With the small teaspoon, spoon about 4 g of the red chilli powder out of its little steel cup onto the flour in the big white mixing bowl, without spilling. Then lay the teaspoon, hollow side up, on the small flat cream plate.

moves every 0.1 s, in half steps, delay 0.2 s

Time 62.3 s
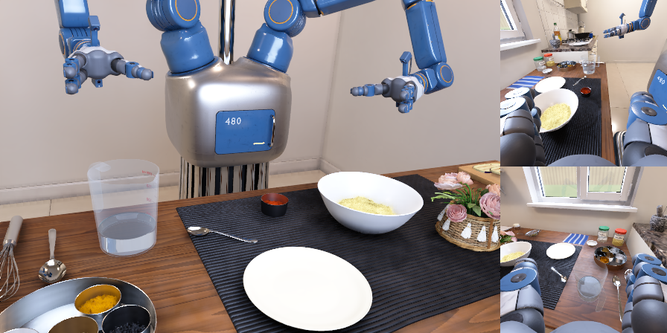C522 R436536437557518420418504443114t500428616i515570617m485570617e401450494 L584546482418515445445502583114t500572616i515429617m485429617e605473548

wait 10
R503504493503504498500t500505500i500494500m500494500 L505498504
R508510483508508495500t500511500i500488500m500488500 L511498507
R516516473514512489500t500511500i500489500m500489500 L519498512
R521520466519516486500t500510499i500490499m500490499 L526498515
R526524462524520485500t500510499i500490499m500490499 L533498519
R532526464524522485500t500511500i500489500m500489500 L540496522
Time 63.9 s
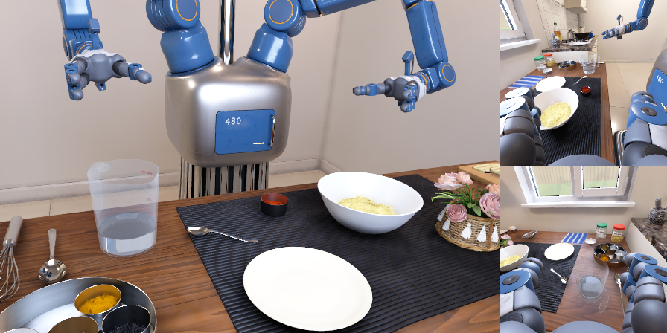C522 R438538433553521418415511448100t500437617i515560618m485560618e402451492 L587546483418515445445502583114t500572616i515429617m485429617e605474549

R536526468524522482500t500511499i500488498m500488498 L544496524
R539524471524522482500t500512497i500488496m500488496 L545496526
R542522476524522485500t500512494i500488493m500488493 L546496528
R543522482524522485500t500512493i500488494m500488494 L546494528
R544520487525522484500t500511494i500488495m500488495 L544496524
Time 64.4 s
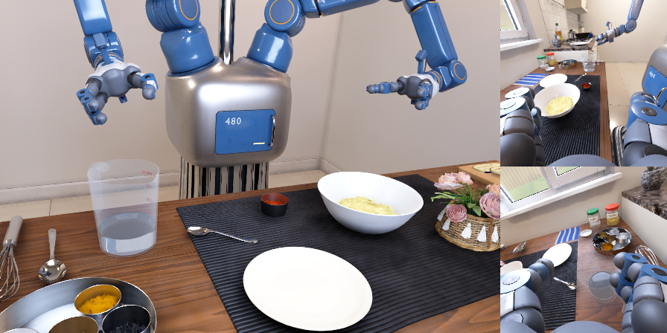C522 R447545423541533415411535471070t500452615i515545616m485545616e407454485 L598545489418516445444502583114t500572616i515429617m485429617e607476552

R542518492524520485500t500511497i500488498m500488498 L537496522
R533514496519516488500t500511498i500490499m500490499 L527498516
R523510500512512490500t500509499i500494499m500494499e523498488 L516498511
R518508503509508492500i500494500m500494500e548486486 L511498507
R517510504510508494500t500505500i500495500m500495500e588474482 L511498507
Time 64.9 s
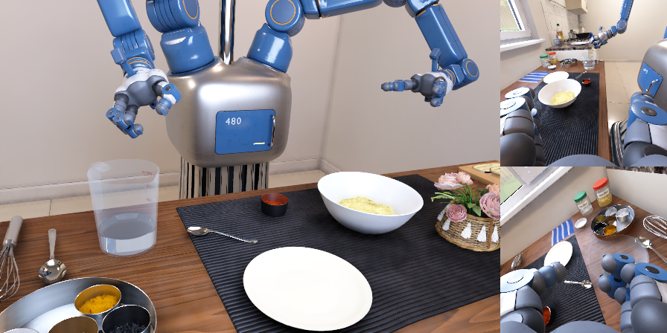C522 R459551420530546417414551497037t500469608i515528610m485528610e415454479 L609544496418515445445502583114t500572616i515429617m485429617e609479555

R520508502510508494500t500504498i500496498m500496498e617468483 L511498507
R521506503510510494500t500502500i500498500m500498500e635472489 L509498504
R519506504512510493500t500503499i500497499m500497499e641480499 L507500503
R519506504512510493500t500506497i500495498m500495498e635490508 L505500504
R521506503512512493500t500501500i500499500m500499500e624498514
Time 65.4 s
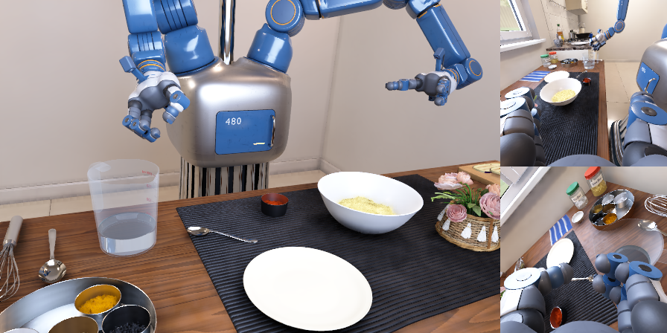C522 R464554420527552419418557509023t500477607i515522609m485522609e440449474 L612543497418515445445502583114t500572616i515429617m485429617e609481555

R531512500515516490500t500498502i500501501m500501501e629508521 L502498503
R538518493520520487500t500497502e620514526 L501498502
R544520491524522485500e590514526
R544522491524522482500e558508520
R545522493524522482500e532506513
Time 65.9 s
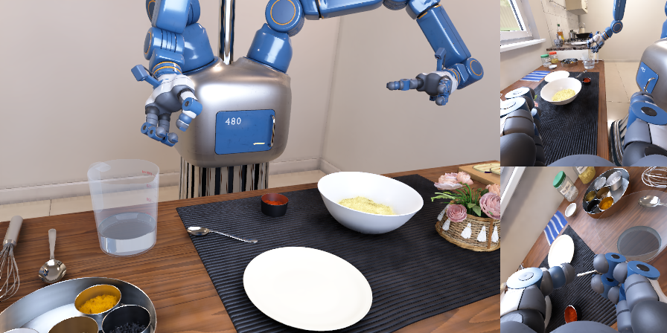C522 R471557420522561424427562528020t500478608i515521609m485521609e475449478 L613543498418515445445502583114t500572616i515429617m485429617e609481555

R548522494524522482500e521504508
R548520494524522482500e520506506
R549520495525522484500e517508504
R549522495525522484500e509508499
R546520495524522485500e499510491
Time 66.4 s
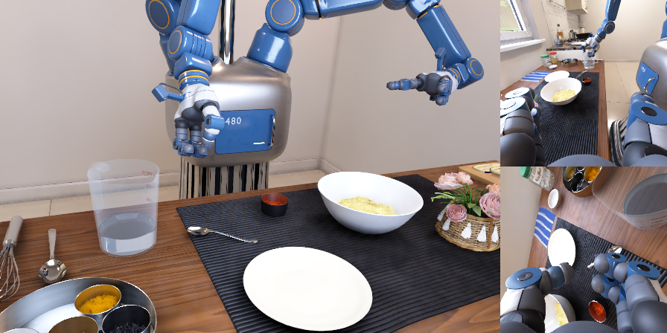C522 R484563418519574436446562557021t500477608i515521609m485521609e485451482 L613543498418515445445502583114t500572616i515429617m485429617e609481555

R541524493523522488500e493512485
R535528492524522490500e488516477
R522534491524524497500
R511540488524524504500
R505544490523524507500
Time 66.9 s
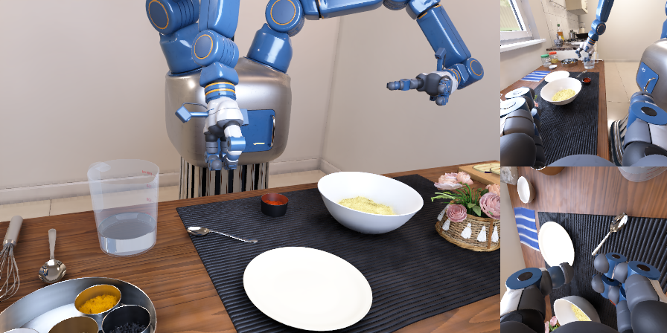C522 R497570416517586451468552580022t500477608i515521609m485521609e485455479 L613543498418515445445502583114t500572616i515429617m485429617e609481555

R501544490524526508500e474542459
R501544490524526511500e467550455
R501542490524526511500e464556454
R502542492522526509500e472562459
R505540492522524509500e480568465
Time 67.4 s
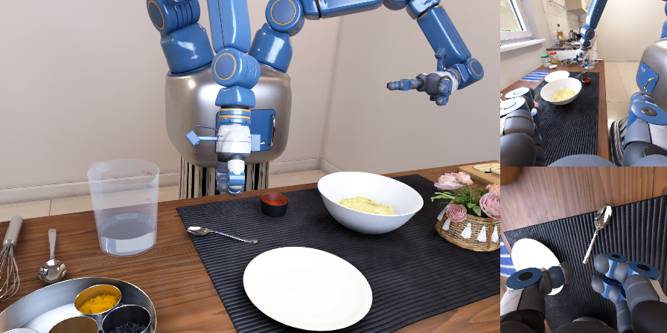C522 R499582413500595470487530595022t500477608i515521609m485521609e479466468 L613543498418515445445502583114t500572616i515429617m485429617e609481555

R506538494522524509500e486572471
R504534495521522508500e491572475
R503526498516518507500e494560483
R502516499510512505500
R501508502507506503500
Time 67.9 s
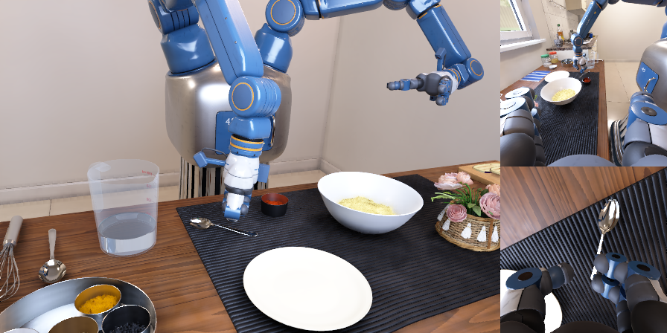C522 R500593410487599493509508599022t500477608i515521609m485521609e474485459 L613543498418515445445502583114t500572616i515429617m485429617e609481555

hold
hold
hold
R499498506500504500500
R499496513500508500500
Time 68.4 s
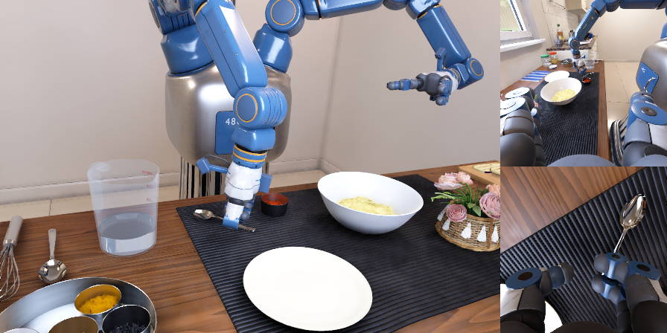C522 R500595410484599499515503599022t500477608i515521609m485521609e473491457 L613543498418515445445502583114t500572616i515429617m485429617e609481555

R498496523500516500500e494484501
R497498533500522500500e488482500
R496498535500524500500e489480502
R496500535500524500500
R498500530500520500500
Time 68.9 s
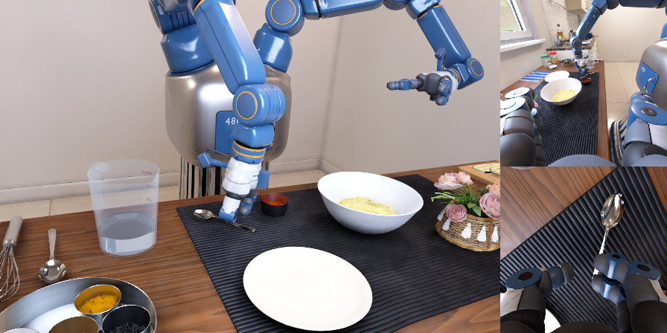C522 R500595416484599501528503596022t500477608i515521609m485521609e472488458 L613543498418515445445502583114t500572616i515429617m485429617e609481555

R498498520500514500500
hold
R498500504500502500500
R498500501
hold
